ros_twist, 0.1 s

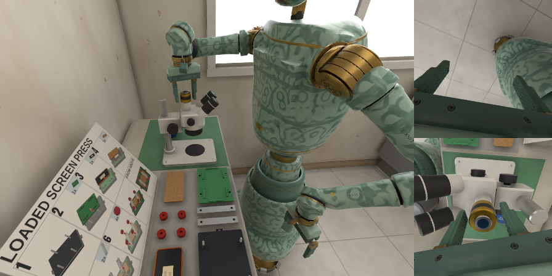R 439 -75 1033, -1 0 -100, 99 12 0, 57. L 137 338 624, 0 0 -100, 0 -100 0, 110. Base. Camera 536 637 1340, -20 -80 -57, -97 25 -2

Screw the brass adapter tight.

right_twist: {linear: {x: 0.004, y: 0.001, z: -0.004}, angular: {x: 0.00, y: 0.00, z: 0.06}}
right_gripper: {position: 0.017}
left_twist: {linear: {x: 0.000, y: 0.000, z: 0.000}, angular: {x: 0.00, y: 0.00, z: 0.00}}
left_gripper: {position: 0.110}
cmd_vel: {linear: {x: 0.000, y: 0.000}, angular: {z: 0.00}}
